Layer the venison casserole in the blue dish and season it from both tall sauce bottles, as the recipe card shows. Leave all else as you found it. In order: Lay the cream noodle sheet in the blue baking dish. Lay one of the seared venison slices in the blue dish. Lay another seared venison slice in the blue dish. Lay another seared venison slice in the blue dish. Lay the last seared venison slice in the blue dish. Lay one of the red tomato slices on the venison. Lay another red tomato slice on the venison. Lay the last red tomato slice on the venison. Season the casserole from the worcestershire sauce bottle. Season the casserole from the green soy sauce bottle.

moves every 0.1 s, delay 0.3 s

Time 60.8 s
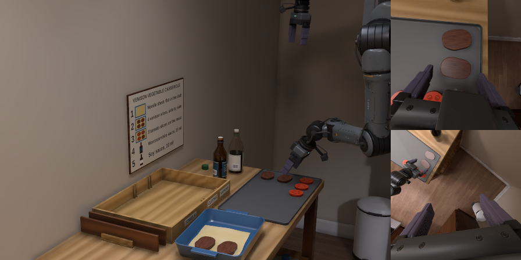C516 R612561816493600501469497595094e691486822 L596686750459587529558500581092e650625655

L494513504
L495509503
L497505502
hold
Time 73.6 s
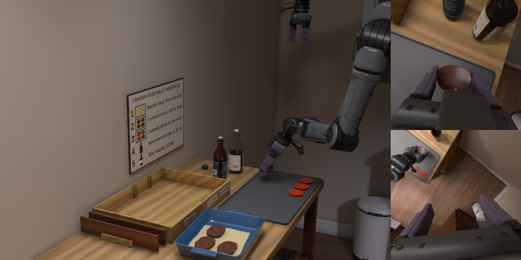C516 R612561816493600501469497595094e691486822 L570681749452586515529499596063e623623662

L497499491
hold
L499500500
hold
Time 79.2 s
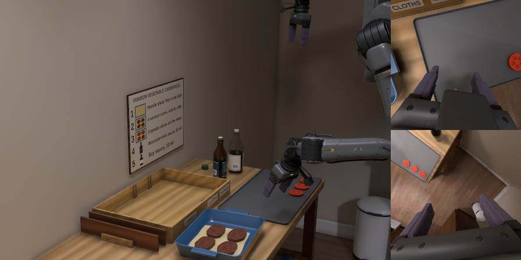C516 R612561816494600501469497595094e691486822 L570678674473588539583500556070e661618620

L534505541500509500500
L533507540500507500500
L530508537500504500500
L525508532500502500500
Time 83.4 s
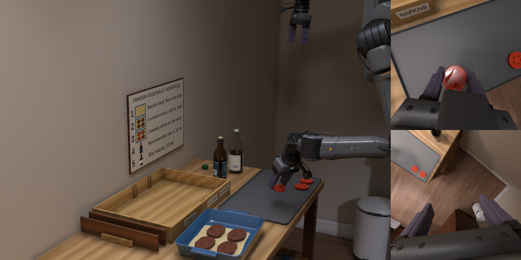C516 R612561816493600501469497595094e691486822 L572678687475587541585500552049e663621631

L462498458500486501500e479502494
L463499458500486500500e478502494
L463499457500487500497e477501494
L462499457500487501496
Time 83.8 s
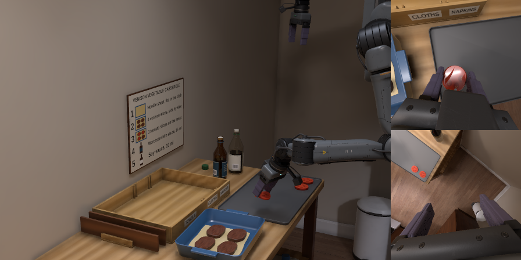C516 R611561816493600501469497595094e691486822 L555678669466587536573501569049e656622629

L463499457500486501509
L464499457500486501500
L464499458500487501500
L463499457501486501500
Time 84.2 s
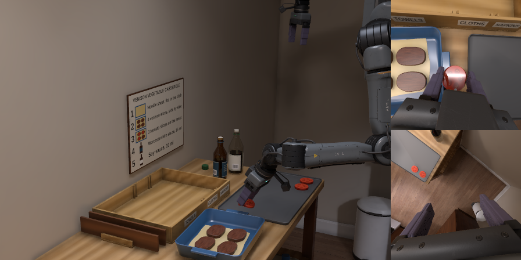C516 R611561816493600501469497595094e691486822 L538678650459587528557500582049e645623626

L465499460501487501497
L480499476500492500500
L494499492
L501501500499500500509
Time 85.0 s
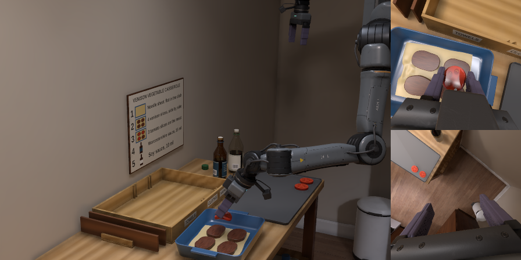C516 R612561816493600501469497595094e691486822 L519677628452586518535500594046e629621621

L496500495500498500500
L490500488500497500500
L488499486500496500500
L492499491
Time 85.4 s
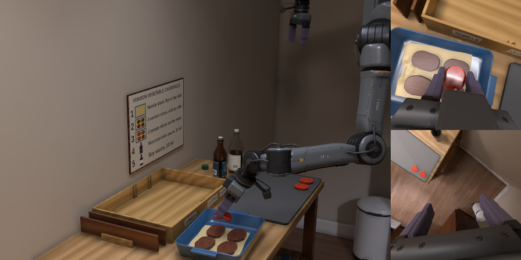C516 R612561816493600501469497595094e691486822 L519677628452586518534500594045e629621621

hold
hold
L500500500
hold
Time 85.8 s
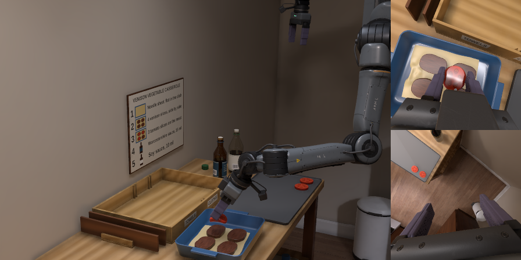C516 R611561816493600501469497595094e691486822 L515677623451586516530500595045e626620620

L497500496500499500500
L493500491500498500500
L485501483500496500500
L479503476500494500500
L480513476500495501500
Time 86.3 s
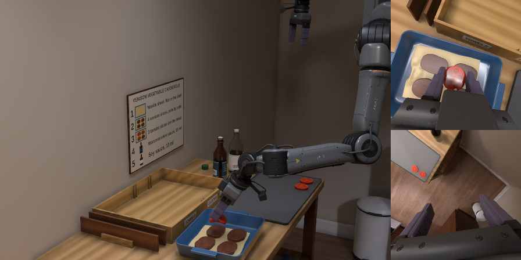C516 R612561816493600501469497595094e691486822 L514677622451586515529500596045e625620620

L485525481500496501500
L491528488
L494523493
L497518497499500500500
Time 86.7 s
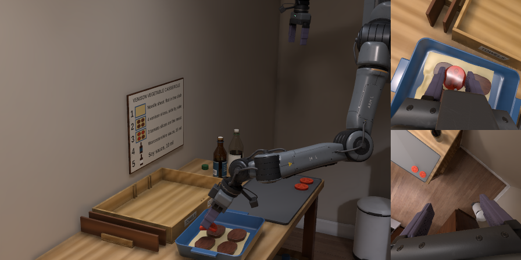C516 R611561816493600501469497595094e691486822 L506681613450586512522500597045e618617618

L500513499499500500520
L501507499
L501504500
hold
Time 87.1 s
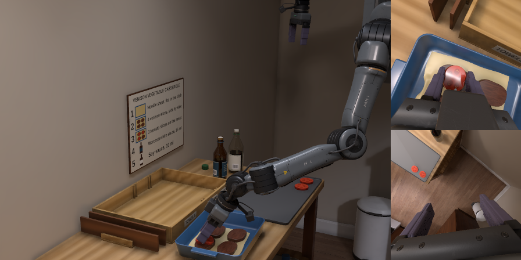C516 R611561816493600501469497595094e691486822 L503691610449586511521500598046e613615617

hold
hold
hold
hold
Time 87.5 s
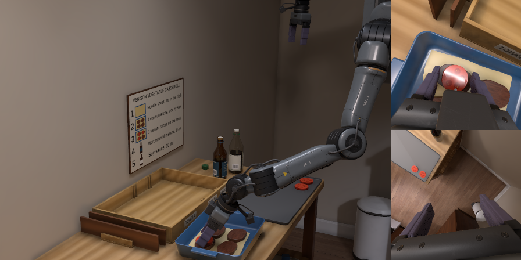C516 R612561816493600501469497595094e691486822 L503692610449586511521500598065e613615617

L502494502
L504486505
L510477511500502499500
L516470518500503500506
L525473528500506500500
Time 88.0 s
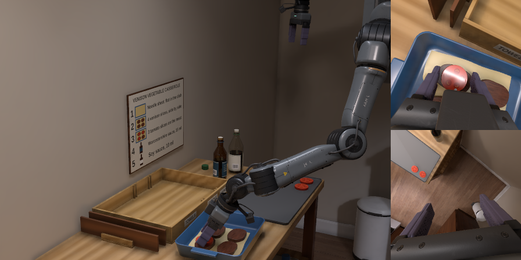C516 R611561816493600501469497595094e691486822 L504691610449586511521500598065e613616617

L533482537500509499500
L536492541500511499500
L537499543500513499500e530507512
L537501543500513499500
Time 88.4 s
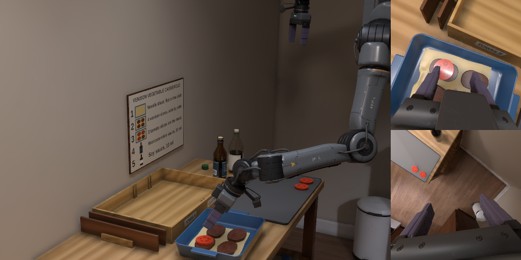C516 R611561816493600501469497595094e691486822 L511679618450586513526501597065e623619618

L537501544500513499500
L538501542500513500500
L538501543500513500500
L537501543500513499500
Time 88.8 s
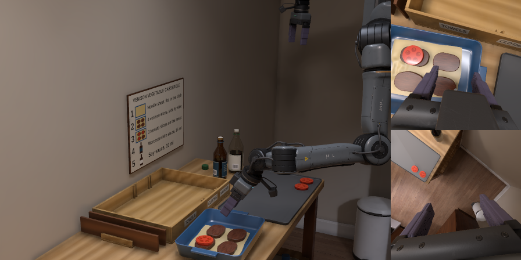C516 R611561816493600501469497595094e691486822 L527677636454586521543501590071e636622623

L537501543500513499500
L537501542500512499500e524499509
L538501542500512499500e524499510
L537501542501513500500e522497507
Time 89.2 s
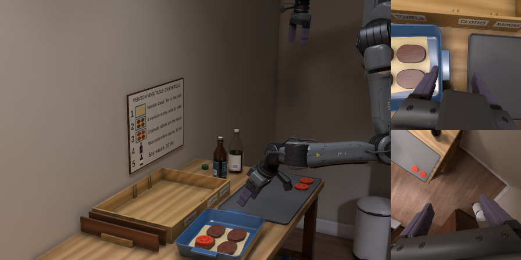C516 R612561816493600501469497595094e691486822 L544678655459587529559501580071e648622625

L537501541500513500500e521496505
L538501542500512499500
L538500542500512499500
L538500541500513499500
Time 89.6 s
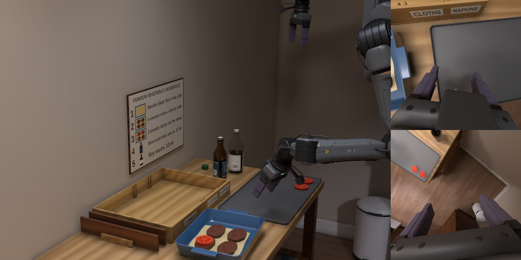C516 R612561816493600501469497595094e691486822 L560678673466587536574501568071e659621629

L538501542500513499500
L537502542500511500500
L538503541500510500500
L538504541500509500500
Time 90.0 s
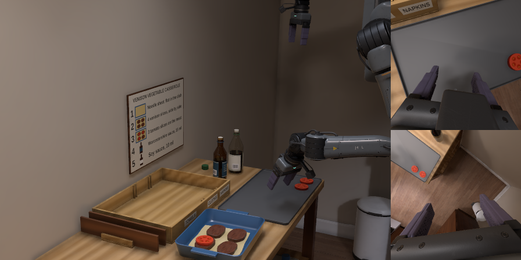C516 R612561816493600501469497595094e691486822 L577678691475588541585500553071e667619630

L536506540500507500500
L534509537500504500500
L530509533500502500500
L521506523e497502503
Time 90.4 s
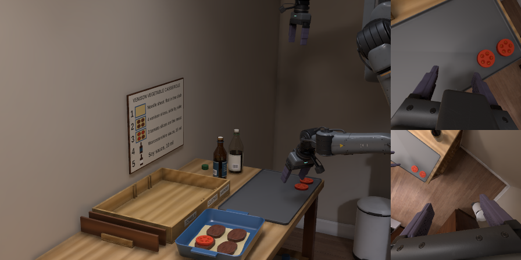C516 R612561816493600501469497595094e691486822 L594679710482588544592500539071e670617628

L513504514
L506502507
hold
hold
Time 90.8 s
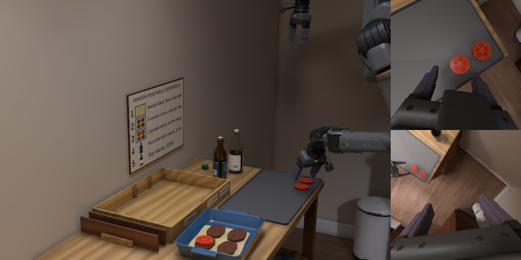C516 R612561816494600501469497595094e691486822 L607683724484588544594500535071e668618627

hold
L499504502500501500500
L498508505500503500500
L497513508501505500500
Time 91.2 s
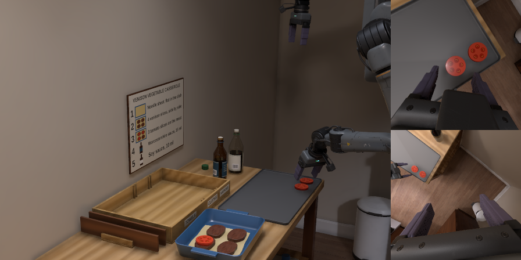C516 R612561816493600501469497595094e691486822 L608683725483588545594500535071e668618627

L496518510501505500500
L496519510500504500500
L497517510500503500500
L498514508
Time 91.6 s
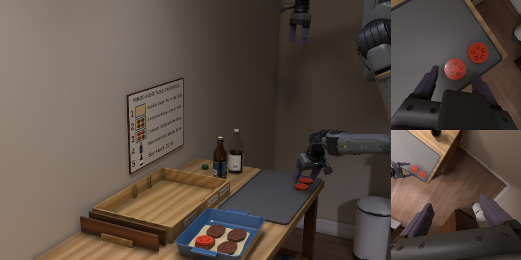C516 R612561816493600501469497595094e691486822 L607688728486588546596500530071e667619630

L499510505
L499505502
hold
hold
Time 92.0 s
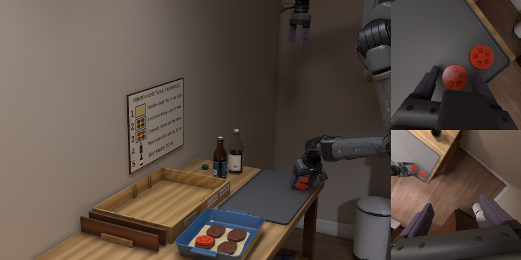C516 R612561816493600501469497595094e691486822 L606695732487588547596500526071e663621634

L500499500500500500477
hold
hold
hold
hold
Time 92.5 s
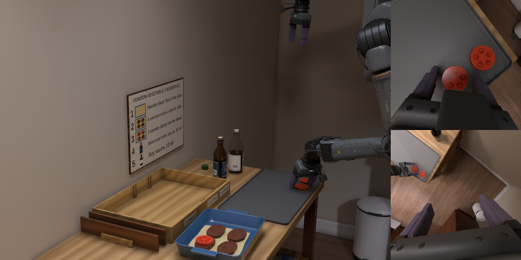C516 R612561816493600501469497595094e691486822 L606696732487588547596500526071e662622635

hold
hold
hold
L499495497
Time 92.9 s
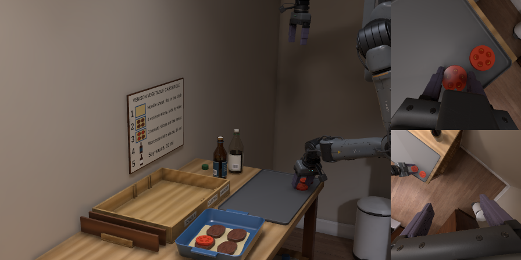C516 R611561816493600501469497595094e691486822 L606695732487588547596500526049e662622635

L496487494
L491477486
L485469478500498500500
L479469469500495500500
L475475462500492500500e518494501
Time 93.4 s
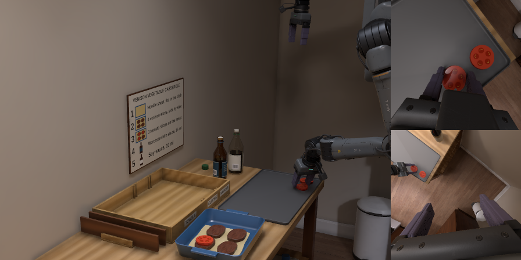C516 R612561816493600501469497595094e691486822 L605693731487588547596500526049e663621634

L472485457500490500500e517494505
L470493454500488500500
L468497453500488500500
L468499453500488500500
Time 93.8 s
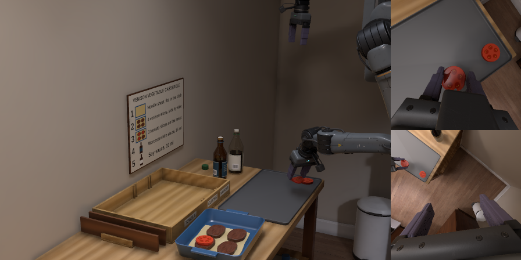C516 R611561816493600501469497595094e691486822 L597680718484588546594500533049e669619631

L468499453500487500500
L468500453500487500500
L469500453500487500500
L469499453500487501500
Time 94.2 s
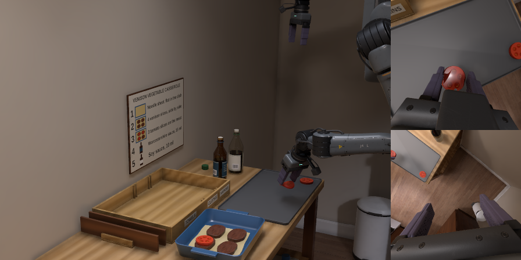C516 R612561816493600501469497595094e691486822 L583678697476588542587500549048e671618632

L469499452500487501500e486504495
L469499453500487500500e483504495
L469500452500487500500e481504492
L468499452500488500500e480503490
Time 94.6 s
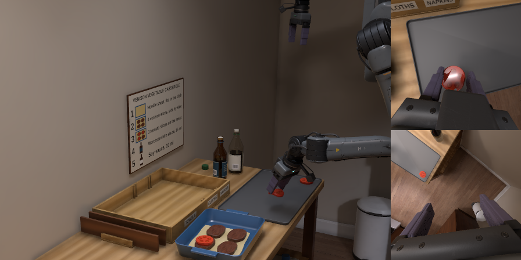C516 R612561816493600501469497595094e691486822 L569678677468587537575500566048e667619630

L469499452500488500500e479502490
L469499453500487501500e479501490
L470500452500487500500e478501489
L470499452500487500500e476500489
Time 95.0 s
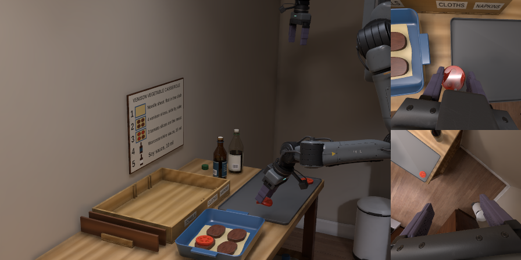C516 R612561816493600501469497595094e691486822 L555678656461587530561500579048e659621627

L469498452500487501500e476499489
L470499452499487501500e475498489
L469500452499487500500e474497489
L470502453500488500500
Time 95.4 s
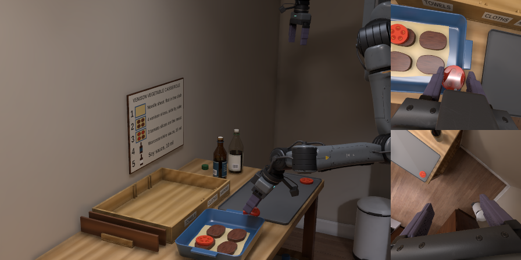C516 R611561816493600501469497595094e691486822 L541677635456587523545499589048e648621622

L475512459500491500500
L481522468500494500500
L487527479
L491526486
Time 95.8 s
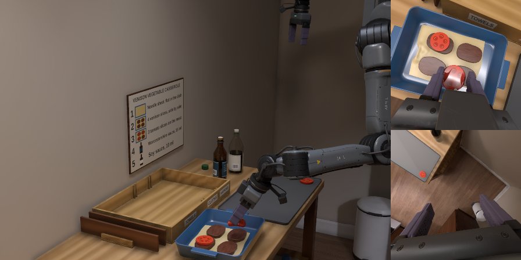C516 R611561816493600501469497595094e691486822 L528678614452587514527499596048e637620617

L496521493
L499515497499500500516
L501508500
hold
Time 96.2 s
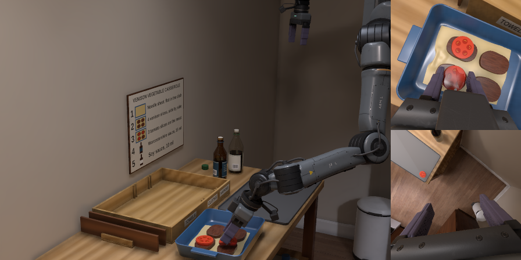C516 R612561816493600501469497595094e691486822 L521688603451587512522499598048e628618614

hold
hold
hold
hold
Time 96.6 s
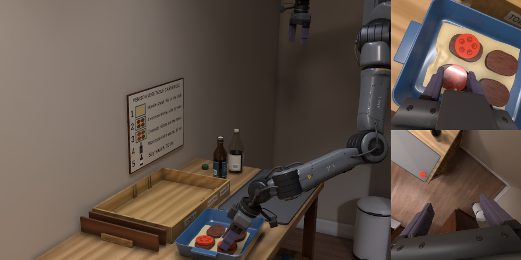C516 R611561816493600501469497595094e691486822 L520692602451587511522500598049e628617614

hold
L501494502
L503486506
L508476513500501500500
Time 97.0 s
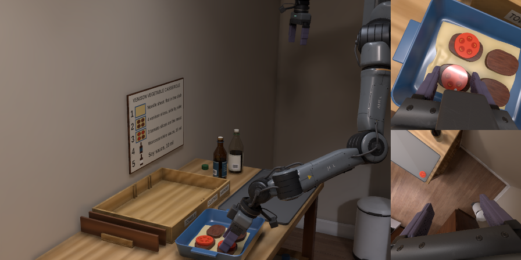C516 R612561816493600501469497595094e691486822 L521692602451587511522500598064e628617614

L514469521500502500506
L522473532500505500500
L528482540500507500500
L531492546500509500500e529506517
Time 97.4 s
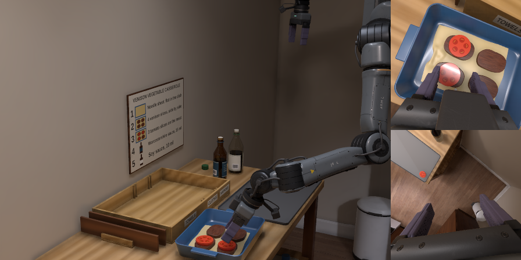C516 R611561816493600501469497595094e691486822 L523684606451587511523500597064e631618614

L531499548501509500500
L531501548501510500500
L532501547500510500500
L532501547500509500500
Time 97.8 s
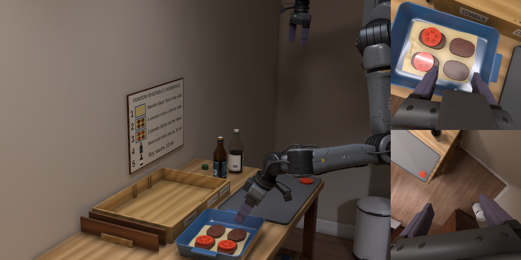C516 R612561816493600501469497595094e691486822 L535677624453587516533500594070e643621620

L532501548500509499500
L532501547500510499500e527497514
L532501547500510500500e527496514
L532501547501510500500e527494512
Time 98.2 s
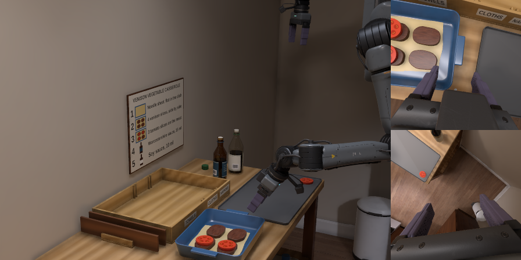C516 R612561816493600501469497595094e691486822 L550678645456587523546500589070e657621626

L532500547501509500500
L531500546500509500500
L532501547500510500500
L532501547500510500500
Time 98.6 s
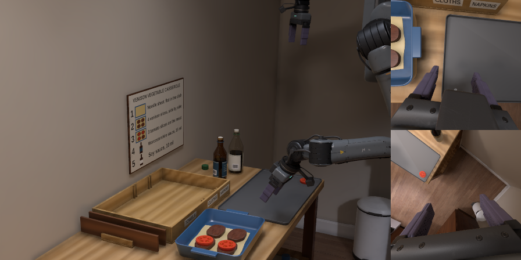C516 R612560816493600501469497595094e691486822 L564678665460587529558500581070e669619631

L533501547500509500500
L533500547500509500500
L532500546500509500500
L532500546500509500500
